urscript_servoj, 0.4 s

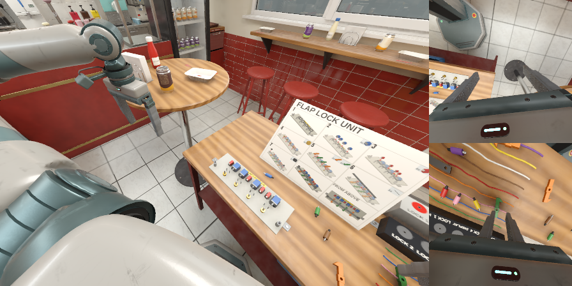R joints 98 87 -108 136 -97 82 -129, 367 -432 59, 0 1 -100, 3 100 1, 30. L joints 12 101 4 134 109 -94 44, 347 448 231, 0 0 -100, 0 100 0, 128. Torso joints 712. Base. Camera 121 37 576, 59 32 -74, 48 -88 0
servoj([1.7153, 1.5208, -1.8917, 2.3770, -1.6913, 1.4341, -2.2447]) # right
rq_move(196) # right
servoj([0.2170, 1.7599, 0.0661, 2.3430, 1.9044, -1.6409, 0.7708]) # left
rq_move(0) # left
set_torso([0.712])
set_base([0.000, 0.000, 0.0000])

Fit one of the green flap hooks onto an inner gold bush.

servoj([1.6770, 1.5437, -1.9099, 2.3579, -1.7387, 1.4036, -2.2946]) # right
servoj([0.2161, 1.7608, 0.0668, 2.3436, 1.9040, -1.6404, 0.7712]) # left
